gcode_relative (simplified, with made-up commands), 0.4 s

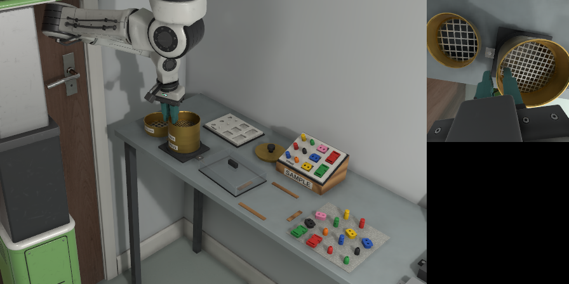R 476 269 107, 12 7 -99, 50 -86 0, 20. Base. Camera -380 -1149 1076, 50 68 -54, 82 -57 4

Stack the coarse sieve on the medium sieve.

G91 G1 X-0.2 Y0.1 Z23.4
